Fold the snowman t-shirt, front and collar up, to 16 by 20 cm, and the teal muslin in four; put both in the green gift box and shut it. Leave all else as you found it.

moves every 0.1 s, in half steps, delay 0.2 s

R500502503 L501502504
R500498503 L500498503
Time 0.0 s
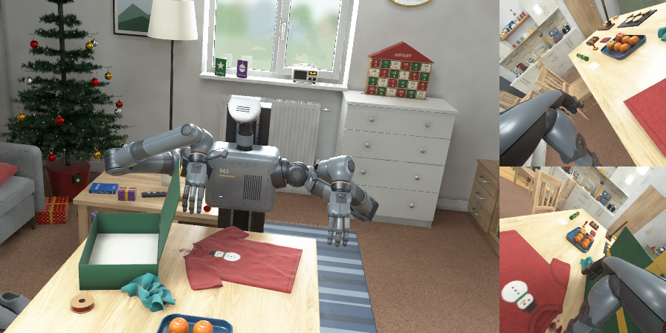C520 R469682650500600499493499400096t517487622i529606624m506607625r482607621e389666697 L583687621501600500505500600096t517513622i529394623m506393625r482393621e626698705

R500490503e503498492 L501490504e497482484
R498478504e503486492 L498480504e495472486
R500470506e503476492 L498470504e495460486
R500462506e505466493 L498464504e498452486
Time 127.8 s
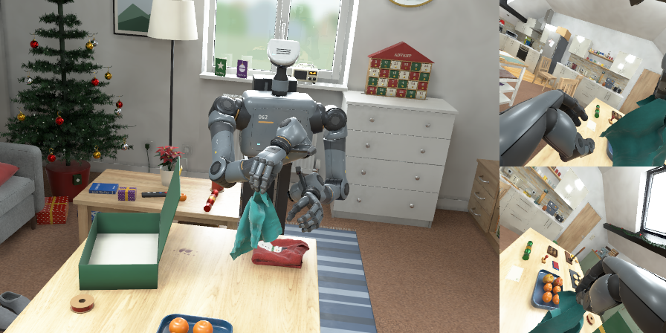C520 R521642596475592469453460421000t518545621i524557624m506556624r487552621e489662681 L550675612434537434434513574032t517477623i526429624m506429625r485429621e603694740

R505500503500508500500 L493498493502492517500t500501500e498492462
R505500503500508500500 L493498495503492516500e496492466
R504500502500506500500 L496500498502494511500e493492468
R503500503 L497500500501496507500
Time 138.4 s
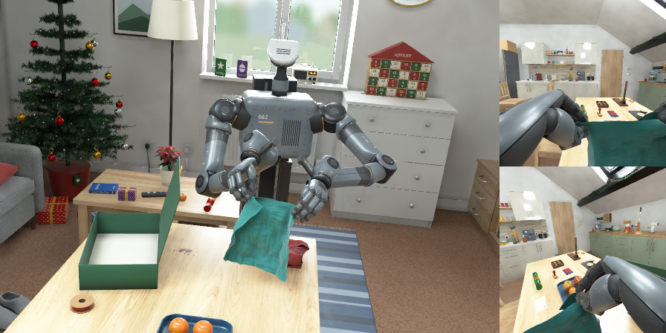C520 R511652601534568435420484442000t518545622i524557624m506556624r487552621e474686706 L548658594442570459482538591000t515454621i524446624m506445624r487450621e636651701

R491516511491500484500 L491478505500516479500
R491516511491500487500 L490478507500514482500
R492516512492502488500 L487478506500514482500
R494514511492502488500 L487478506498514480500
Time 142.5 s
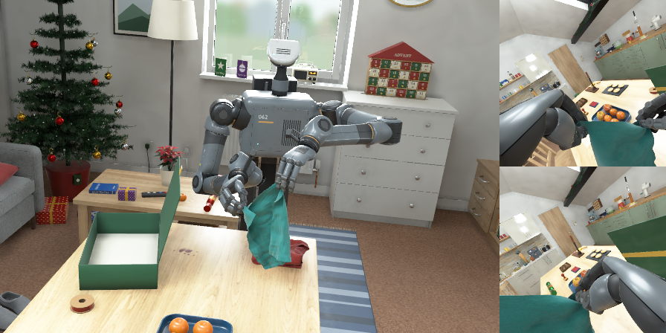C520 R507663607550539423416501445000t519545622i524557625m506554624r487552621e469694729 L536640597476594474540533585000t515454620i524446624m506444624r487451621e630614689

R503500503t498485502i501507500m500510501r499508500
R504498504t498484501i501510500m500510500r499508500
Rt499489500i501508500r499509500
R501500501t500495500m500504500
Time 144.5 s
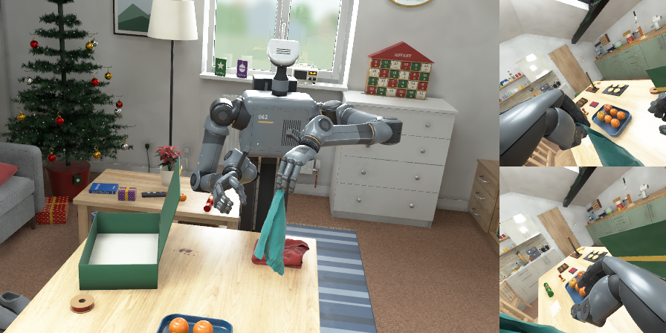C520 R501663614550540423416501445031t517523624i526571625m506571624r485571621e465694736 L537639597476594474540534585000t515454620i524446624m506445624r487451621e630614689

R489524521493500495500e499502517
R492530518492500494500e502502520
R492534515490500495500e505502517
R492532512490500495500e509502510
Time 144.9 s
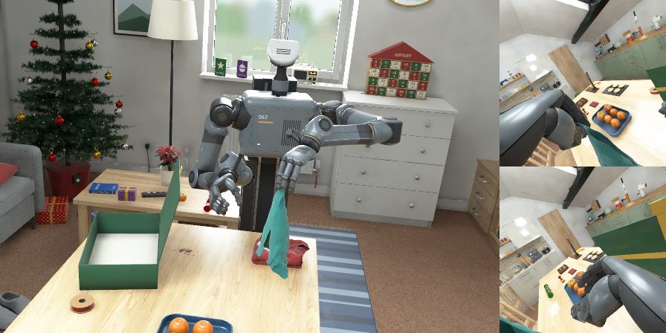C520 R498667617551534421416501446032t517523624i526571625m506571624r485571621e463694745 L537639597476594475540533585000t515454620i524446624m506445624r487451621e630614689

R495528510492500494500e511502503
R498518507
hold
hold
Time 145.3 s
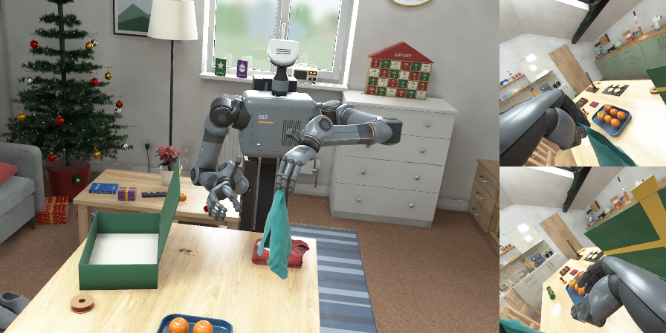C520 R497672619553528420416501445032t517523624i526571625m506571624r485571621e464694752 L537639597476594474540534585000t515454620i524446624m506445624r487451621e630614689

hold
hold
hold
hold
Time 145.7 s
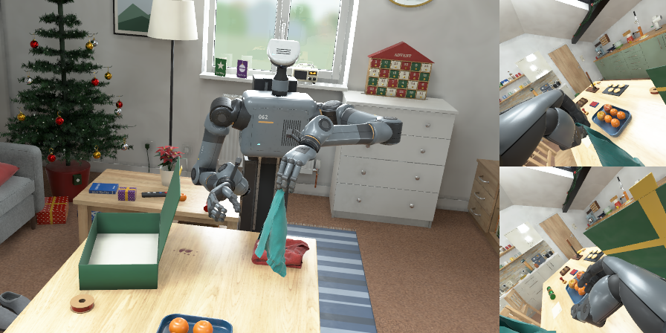C520 R497672619552528420416501446032t517523624i526571625m506571624r485571621e465694753 L537639597476594474540534585000t515454620i524446624m506445624r487451621e630614689

hold
hold
hold
hold
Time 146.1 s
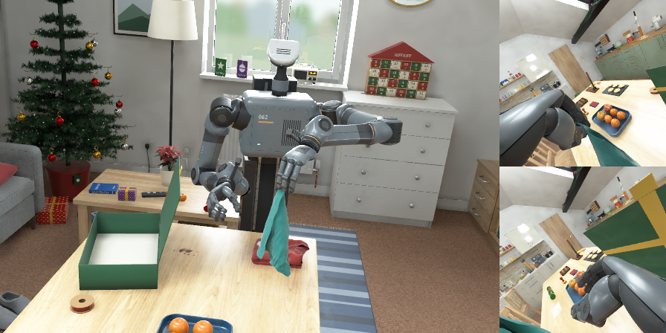C520 R497672619552528420416501446032t517523624i526571625m506571624r485571621e465694752 L537639597476594474540534585000t515454620i524446624m506445624r487451621e630614689

hold
hold
hold
hold
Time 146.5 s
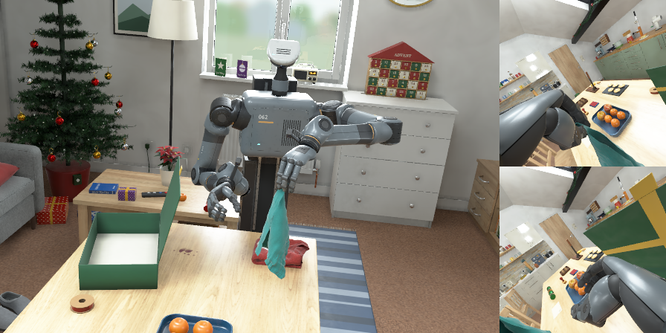C520 R497672619552528420416501446032t517523624i526571625m506571624r485571621e464694752 L537639597476594474540534585000t515454620i524446624m506445624r487451621e630614689

hold
hold
hold
hold
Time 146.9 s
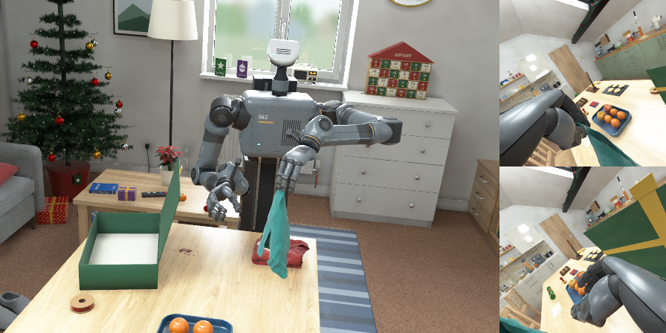C520 R497672619552528420416501446032t517523624i526571625m506571624r485571621e464694752 L537639597476594474540534585000t515454620i524446624m506445624r487451621e630614689

hold
hold
hold
hold
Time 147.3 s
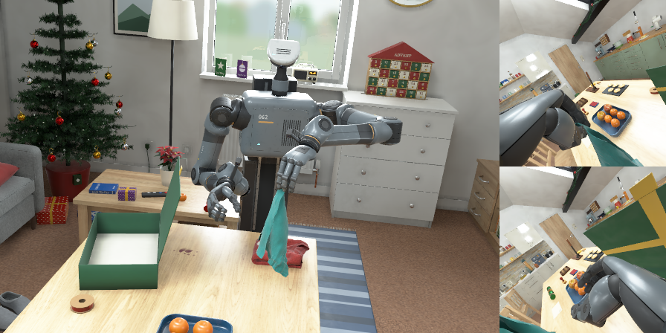C520 R497672619552528420416501446032t517523624i526571625m506571624r485571621e464694752 L537639597476594474540534585000t515454620i524446624m506445624r487451621e630614689

hold
hold
hold
hold
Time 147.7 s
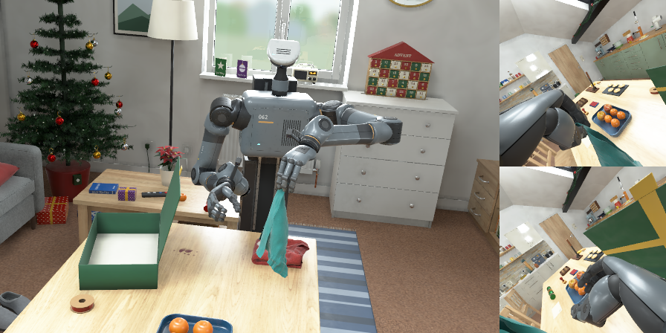C520 R497672619552528420416501446032t517523624i526571625m506571624r485571621e464694752 L537639597476594474540534585000t515454620i524446624m506445624r487451621e630614689

hold
hold
hold
hold
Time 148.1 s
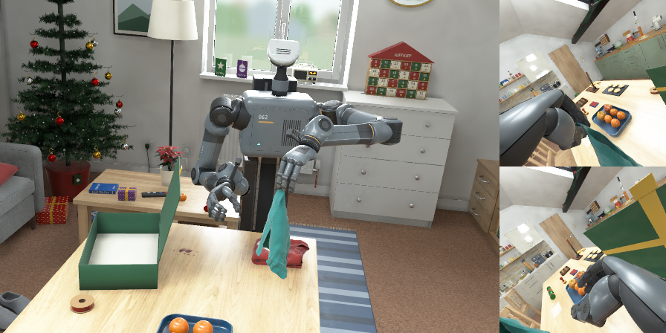C520 R497672619552528420416501446032t517523624i526571625m506571624r485571621e464694752 L537639597476594474540534585000t515454620i524446624m506445624r487451621e630614689

hold
hold
hold
hold
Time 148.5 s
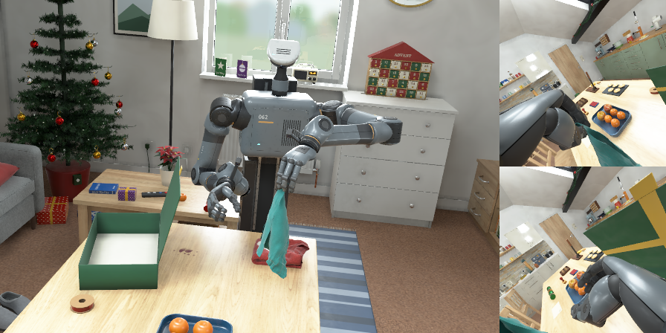C520 R497672619552528420416501446032t517523624i526571625m506571624r485571621e464694752 L537639597476594474540534585000t515454620i524446624m506445624r487451621e630614689

hold
hold
hold
hold
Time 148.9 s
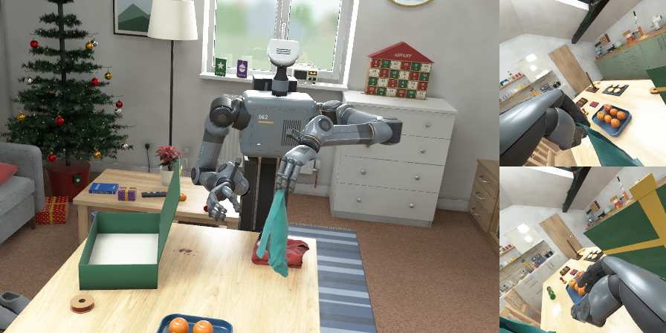C520 R497672619552528420416501446032t517523624i526571625m506571624r485571621e464694752 L537639597476594474540534585000t515454620i524446624m506445624r487451621e630614689

hold
hold
hold
hold
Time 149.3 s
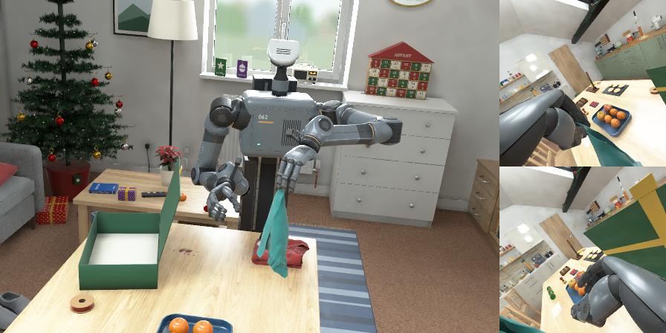C520 R497672619552528420416501446032t517523624i526571625m506571624r485571621e464694752 L537639597476594474540534585000t515454620i524446624m506445624r487451621e630614689

hold
hold
hold
hold
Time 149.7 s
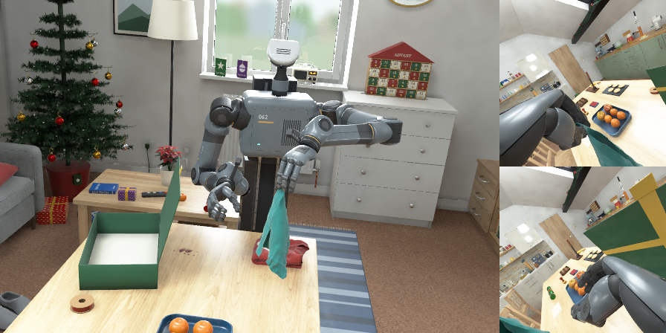C520 R497672619552528420416501446032t517523624i526571625m506571624r485571621e464694752 L537639597476594474540534585000t515454620i524446624m506445624r487451621e630614689

hold
hold
hold
hold
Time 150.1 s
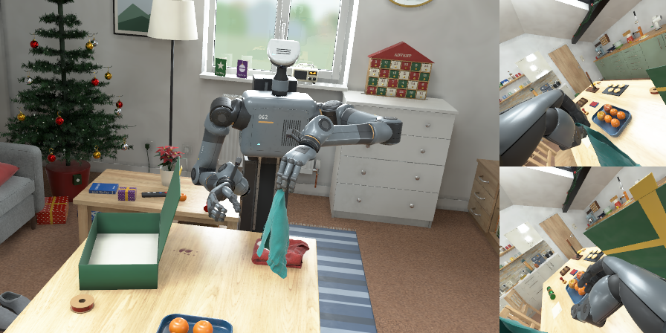C520 R497672619552528420416501446032t517523624i526571625m506571624r485571621e464694752 L537639597476594474540534585000t515454620i524446624m506445624r487451621e630614689

hold
hold
hold
hold
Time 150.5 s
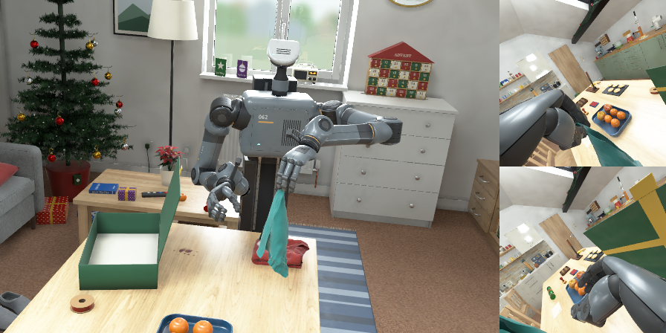C520 R497672619552528420416501446032t517523624i526571625m506571624r485571621e464694752 L537639597476594474540534585000t515454620i524446624m506445624r487451621e630614689

L498502504493498501500
L498502504487496504500
L498502507484494503500
L498502507483494505500
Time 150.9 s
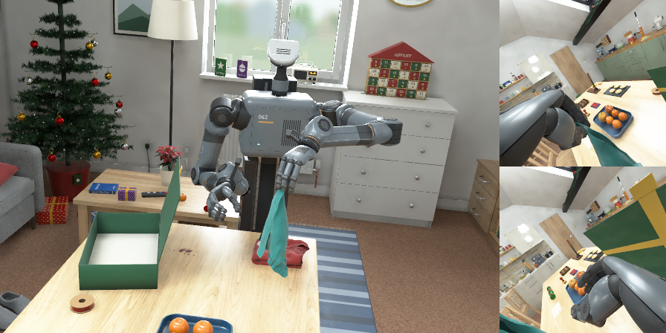C520 R497672619552528420416501446032t517523624i526571625m506571624r485571621e464694752 L537639597475591468538539584000t515454620i524446624m506445624r487451621e631616690

L495502507480494505500
L495504507478492506500
L495504507478492506500
L497504505476492506500
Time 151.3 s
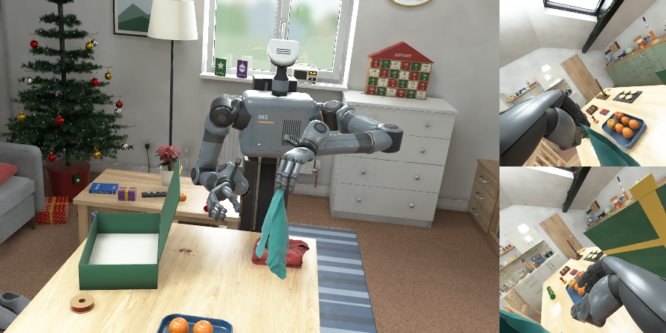C520 R497672619552528420416501445032t517523624i526571625m506571624r485571621e464694752 L536639597474586455532551579000t515454620i524446624m506445624r487451621e632624690

L497504505476492506500
L497506505476490506500e483550499
L495504507474490507500t506479489
L497504505473492506500
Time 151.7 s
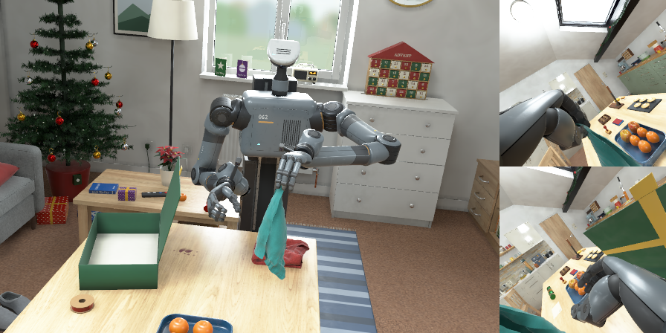C520 R497672619552528420416501445032t517523624i526571625m506571624r485571621e464694752 L535640597475575439525566571000t515454620i524446624m506445624r487451621e632635692

L497504505474492504500
L496504504476490506500
L496502504476492506500
L496504504477492504500
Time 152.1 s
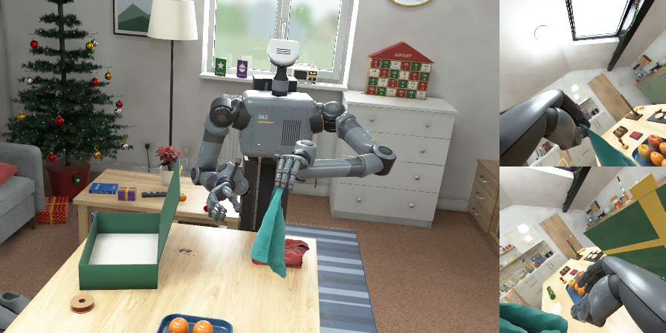C520 R497672619552528420416501446032t517523624i526571625m506571624r485571621e464694752 L535640597477559422516581556000t515454620i524446624m506445624r487451621e628647694

L497504505478494506500e475528499
L498502504481494506500
L497502503484494503500
L497502503487494504500
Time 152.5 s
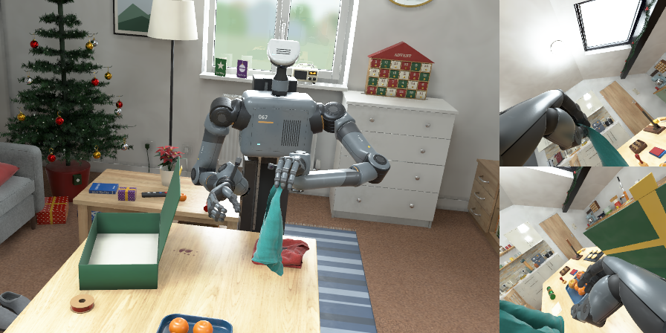C520 R497672619552528420416501446032t517523624i526571625m506571624r485571621e464694752 L534640597479547414511588545000t515454621i524447624m506445624r487451621e625654695

L498500504491498502500
hold
hold
R501502504
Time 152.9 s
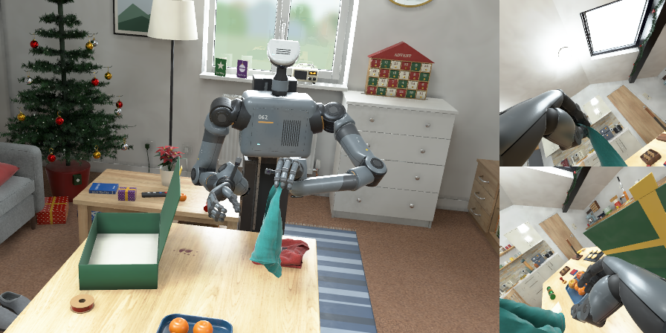C520 R497672619552528420416501446032t517523624i526571625m506571624r485571621e464694752 L534640596480541411509591540000t515454621i524447624m506445624r487451621e624656696

hold
hold
L498498504
hold
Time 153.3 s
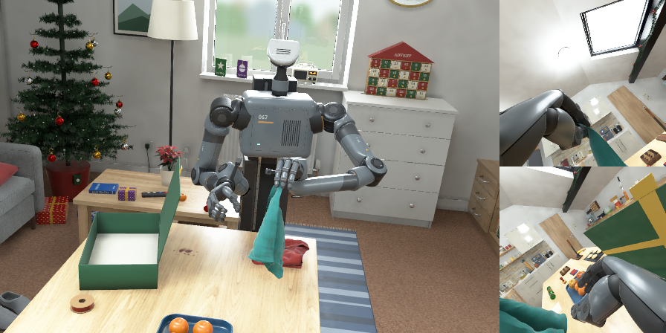C520 R497672619552528420416501446032t517523624i526571625m506571624r485571621e465694752 L534640596480541411509591540000t515454621i524447624m506445624r487451621e624656696

hold
hold
hold
hold
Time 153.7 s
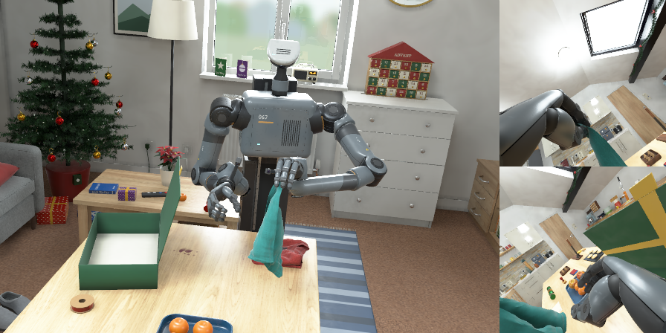C520 R497672619552528420416501446032t517523624i526571625m506571624r485571621e465694752 L534640596480541411509591540000t515454621i524447624m506445624r487451621e624656696

hold
hold
hold
hold
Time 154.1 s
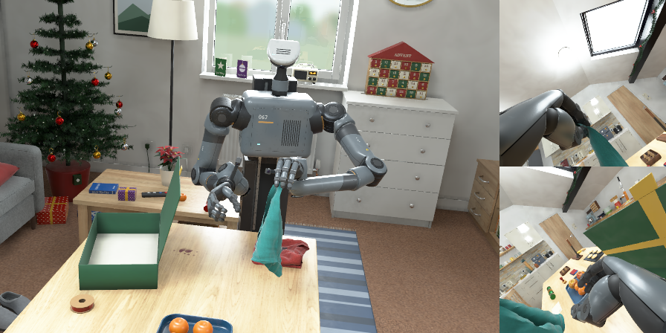C520 R497672619552528420416501446032t517523624i526571625m506571624r485571621e465694752 L534640596480541411509591540000t515454621i524447624m506445624r487451621e624656696

hold
hold
hold
hold
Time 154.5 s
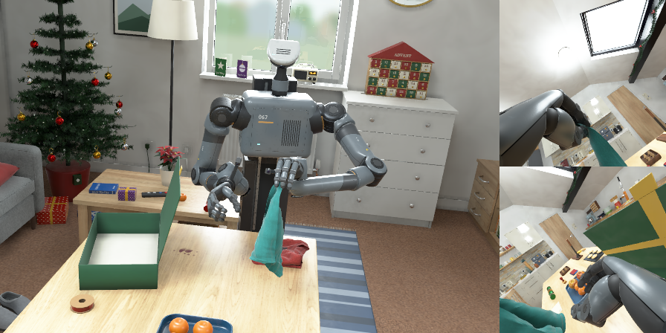C520 R497672619552528420416501446032t517523624i526571625m506571624r485571621e465694752 L534640596480541411509591540000t515454621i524447624m506445624r487451621e624656696

hold
hold
hold
L501500504
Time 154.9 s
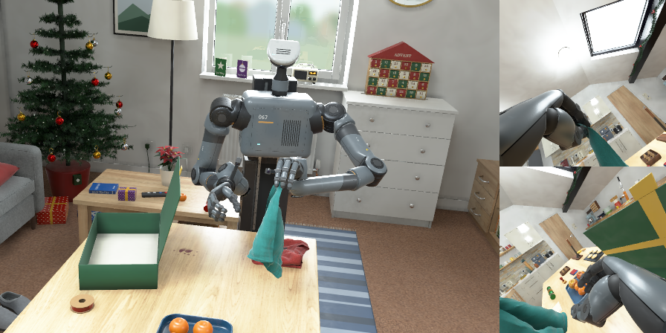C520 R497672619552528420416501446032t517523624i526571625m506571624r485571621e465694752 L534640596480541411509591540000t515454621i524447624m506445624r487451621e624656696

R501504507500498500500 L501498507501504499500
R502504511500494500500 L502498509506508497500
R502506514499492501500 L504496510507510496500
R501506516499492501500 L502496511507512496500
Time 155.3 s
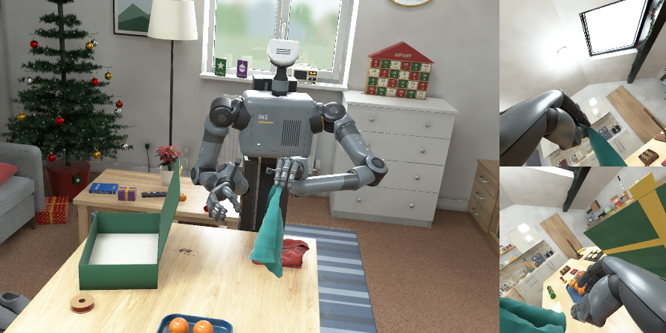C520 R498673620555528421418501443032t517523624i526571625m506571624r485571621e464694753 L534640597477544413512590542000t515454621i524447624m506445624r487451621e625655696

R502506514499492499500 L502498511509514495500
R502506514499492499500 L502498511509516495500
R503508516500490500500 L504496513507516496500
R505508514500490500500 L505496512507516496500
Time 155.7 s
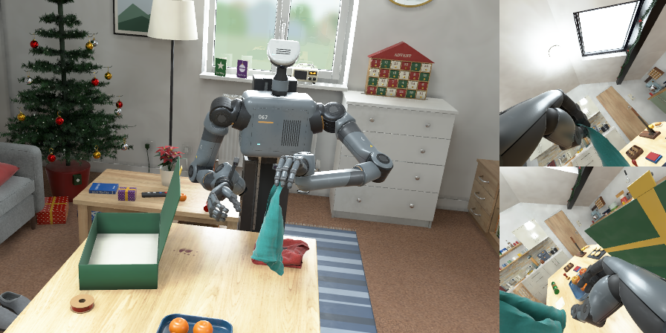C520 R498674623560528425421500438032t517523624i526571625m506571624r485571621e461693757 L535639599469550419520586546000t515454620i524447624m506445624r487451621e631651697

R505508514500490500500 L505496512507518496500
R506508516500488500500 L505498512507520496500
R506508516500488500500 L504498510507520499500
R506508513500490500500 L504496510507520499500
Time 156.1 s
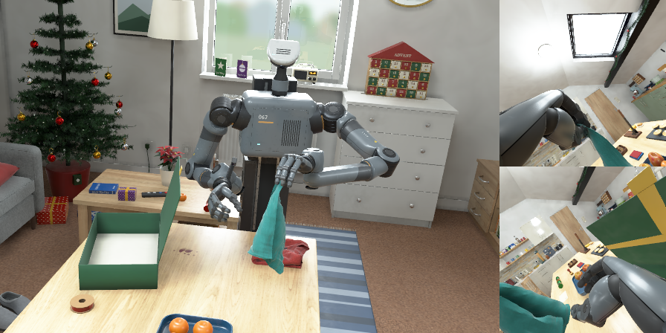C520 R500675625565528429426501433032t517523624i526571625m506571624r485571621e456691759 L535639601461555426528583548000t514454620i524447624m506445624r487451621e636646699

R508508512499490499500 L505496509504520499500
R509506510499488499500 L505498509503520500500
R508506509500490500500 L507500507501520501500
R509506508500490500500 L505498506500522503500
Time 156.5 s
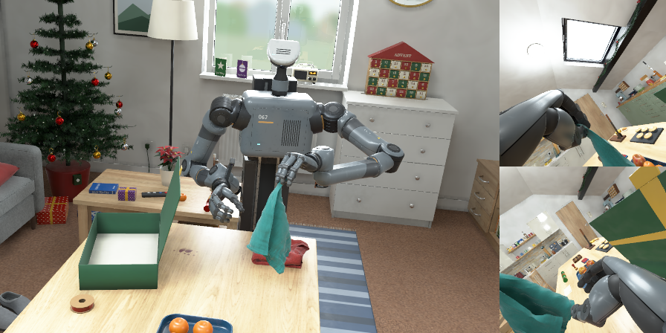C520 R502676627571527435432500427032t517523624i526571625m506571624r485571621e452689761 L536639603451558435535581546000t514454620i524447624m506445624r487451621e639643701

R512506508500490500500 L504498504500522503500
R512506508499490501500m500499500 L504498504500522503500
R512506508499490501500 L507498505498522504500
R514506506500490500500t500501500i500499500e477494459 L507498505498522504500
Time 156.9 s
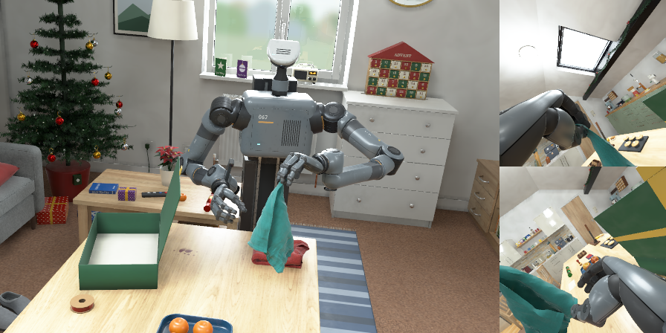C520 R504677628575527440438500422032t517523624i526571625m506571624r485571621e448687760 L537638603440557445541582540000t514454620i524447624m506445624r487451621e639647702

R514506506499490499500e478496458 L505500506498520504500
R514506506499490499500r500499500e485498460 L505498503497520505500
R517506507500492500500e490500458 L504500504495520507500
R518504505500492500500t500501500e490500456 L505500503495520507500
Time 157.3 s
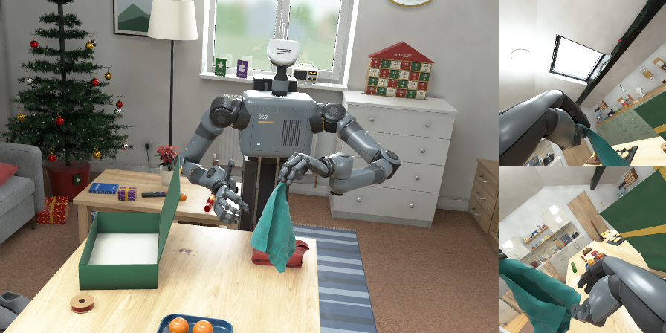C520 R507678629580527446444500417030t517524624i526570625m506570624r485571621e445686758 L537638604429554454544584532000t514454620i524447624m506444624r487451621e637652702

R517504504500492500500i500499500m500499500 L505500503495518507500
R517504504500492500500i500499500m500501500r500499500 L504500504495518507500
R514504504500494500500m500499500 L503500503495518507500
R514504504500494500500m500501500 L503500503495516507500
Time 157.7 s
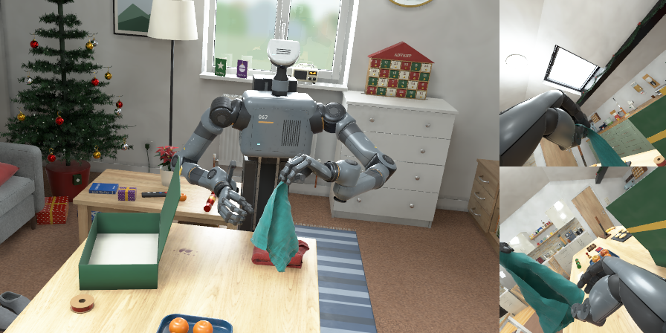C520 R511678629583527450448500414029t517524624i526569625m506570624r485570621e443685756 L538638604421549464544587522000t514454620i524447624m506444624r487451621e633655701

R514504504500494500500t500504499i500498500m500499500 L503500503495514507500
R514504504500496500500t500501500i500499500m500498500r500499500 L503500503495514507500
R514502504499496499500t500504500i500498500m500499500 L505500503495512507500
R511502503499496499500t500499500i500501500m500499500 L504500504497510505500
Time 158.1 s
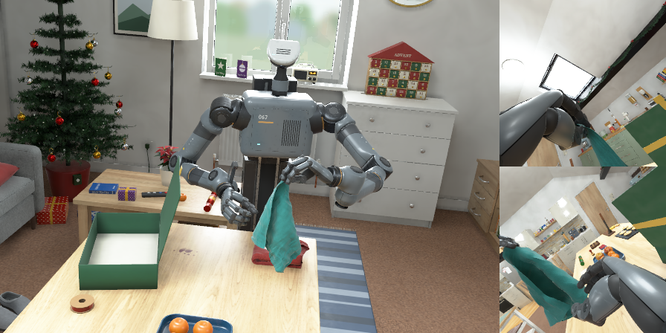C520 R514679629584527453452500412026t517527623i525568625m506569624r485569621e442685754 L539637604415544472541590514000t514454620i524447624m506444624r487451621e629656699

Ri500501500 L501502504498506504500
R503502503i500501500
R501502504
hold
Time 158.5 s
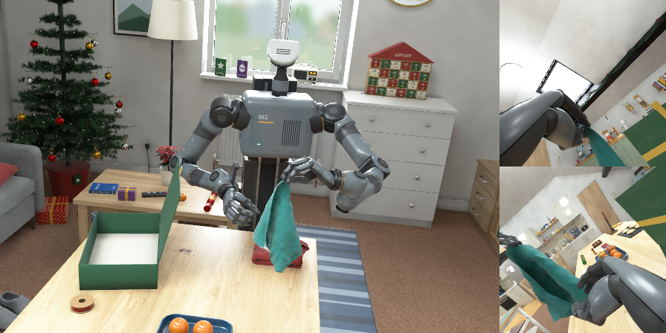C520 R516679629585526455453500412026t517526623i525568625m506568624r486568621e442685753 L539637604412540475539592511000t514454620i524448624m506444624r487451621e627656698

hold
hold
hold
R501504504
hold
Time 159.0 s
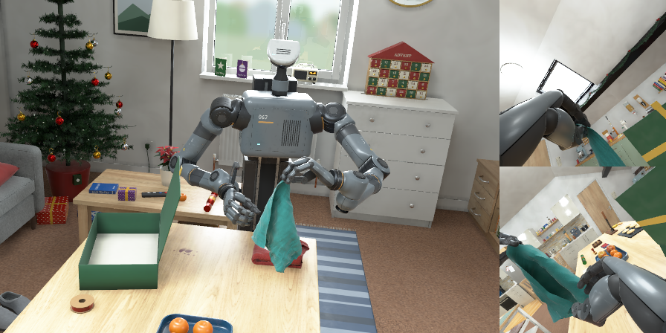C520 R516679629585526455453500412026t517526623i525568625m506568624r486568621e442685753 L539637604412540475539592511000t514454620i524448624m506444624r487451621e627656698

L501502504
hold
hold
hold
hold
